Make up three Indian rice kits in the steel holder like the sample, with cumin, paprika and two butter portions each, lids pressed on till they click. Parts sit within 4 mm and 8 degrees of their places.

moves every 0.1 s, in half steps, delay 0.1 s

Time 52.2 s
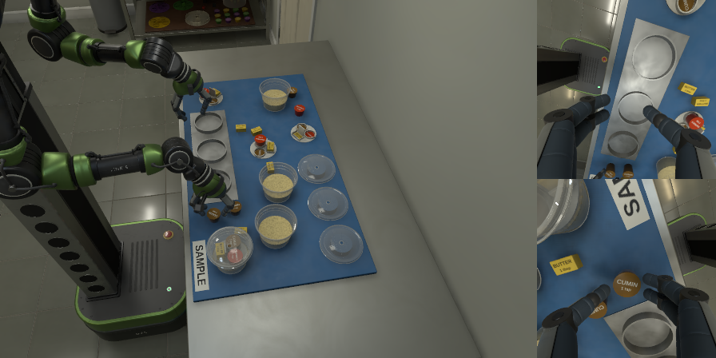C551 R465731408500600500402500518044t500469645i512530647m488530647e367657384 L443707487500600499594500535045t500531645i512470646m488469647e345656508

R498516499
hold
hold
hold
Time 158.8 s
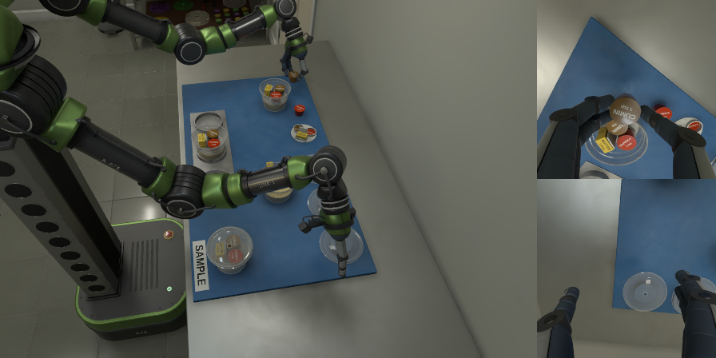C551 R541706367500600500464500593126t500425646i512574647m488574647e453681388 L528711549500600500566500425032t500524645i512475646m488476646e437672529

L508426367500460500500
L510486348500454500500
L509542345500454500500
L510582352500456500500
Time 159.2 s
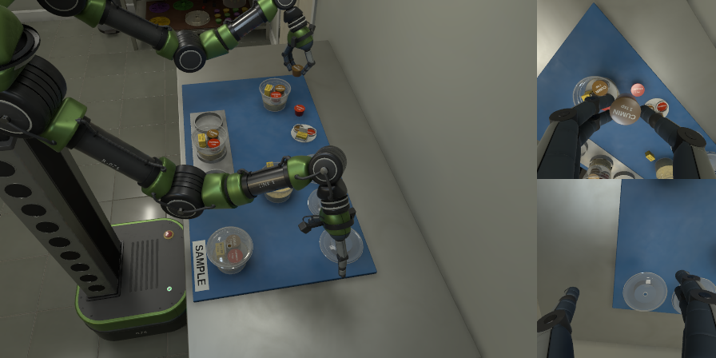C551 R541706367500600500464500593126t500425646i512574647m488574647e453681388 L529696531500600500580500439032t500525645i512475646m488476646e438674520

L508604371498460499500
L506612394498468499500
L502600426500478500500
L501576456501488498500
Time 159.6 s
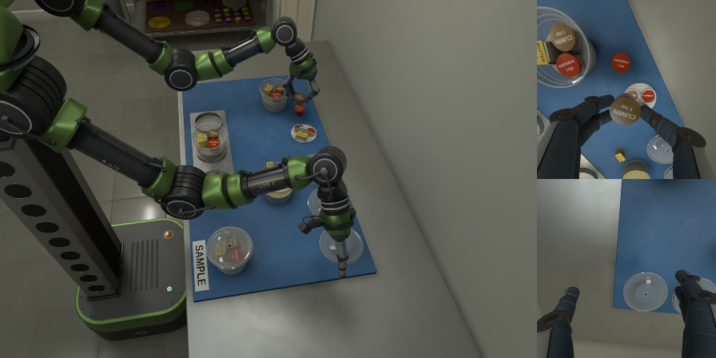C551 R541706367500600500464500593126t500425646i512574647m488574647e453681388 L531711509500600500591500459032t500525645i512475646m488476646e433682507

L499548479501494498500
L498526495
L498512499
L497506501
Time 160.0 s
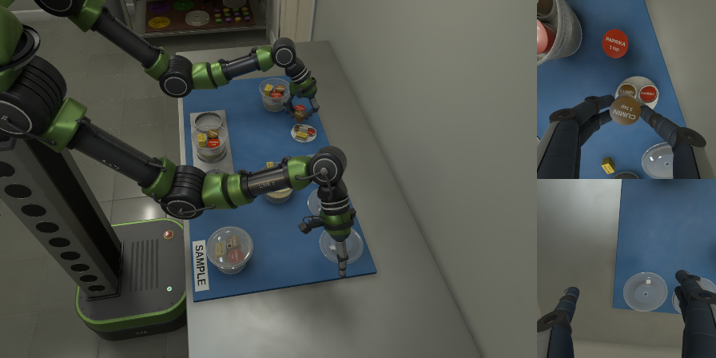C551 R541706367500600500464500593126t500425646i512574647m488574647e453681388 L531721503500600500593500465032t500525645i512475646m488476646e430685504

hold
hold
hold
hold
hold
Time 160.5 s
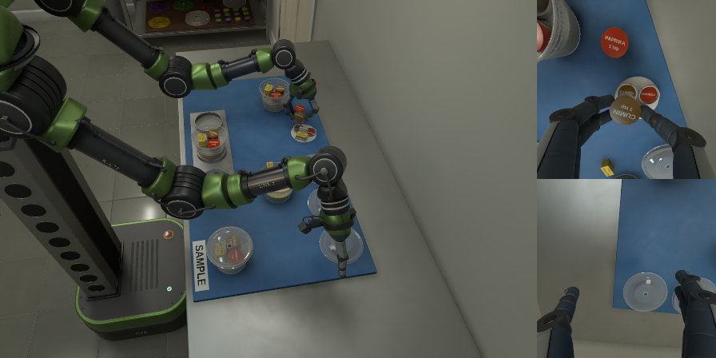C551 R541706367500600500464500593126t500425646i512574647m488574647e453681388 L531722503500600500593500465032t500525645i512475646m488476646e430685504

hold
L496498503
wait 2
L499512502
L501528503497500501500
L501540503
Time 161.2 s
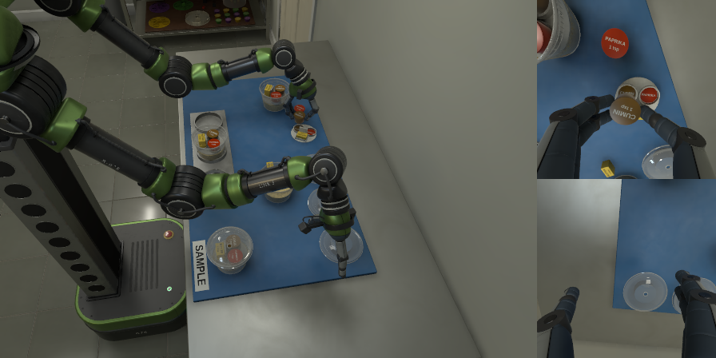C551 R541706367500600500464500593126t500425646i512574647m488574647e453681388 L531723503500600500593500465032t500525645i512475646m488476646e430685504

L501542503
L499540502
L497534501
L497524501
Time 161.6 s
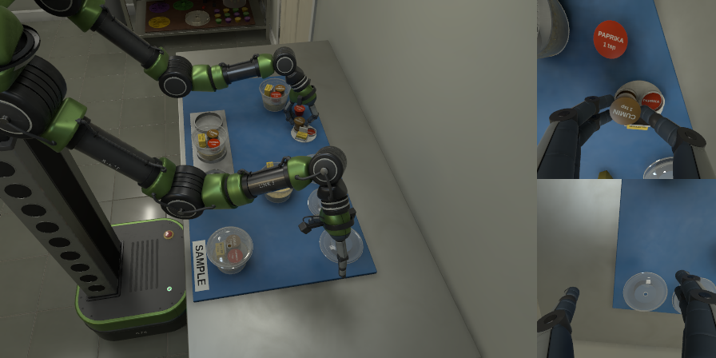C551 R541706367500600500464500593126t500425646i512574647m488574647e453681388 L532730503500600499593500464032t500525645i512475646m488476646e430685504

L497516501
L497508501
hold
hold
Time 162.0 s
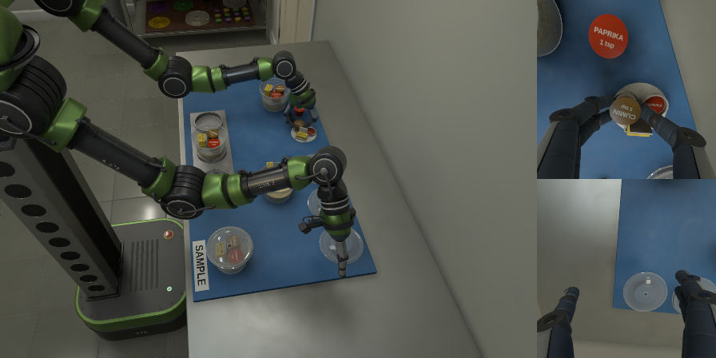C551 R541706367500600500464500593126t500425646i512574647m488574647e453681388 L532733503500600499594500465032t500525645i512476646m488476646e429686504

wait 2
Lt500496499i500504499m500504499
Lt500499500i500501500m500501500
Lt500502500i500498500m500498500
Lt500503500i500497500m500497500
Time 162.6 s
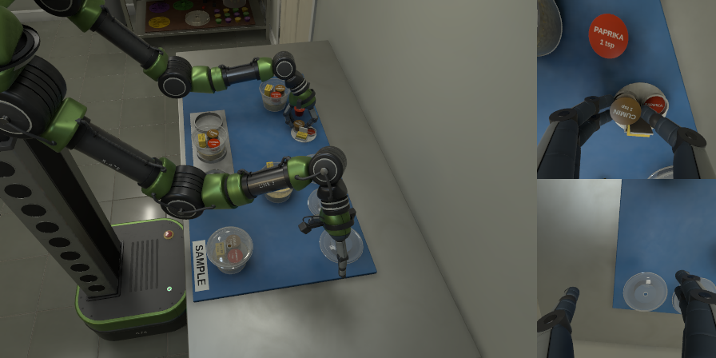C551 R541706367500600500464500593126t500425646i512574647m488574647e453681388 L532733503500600499593500465033t500526645i512475646m488476647e429686504

Lm500497500
hold
L497488501i500499500m500498500
L497470501t500501500
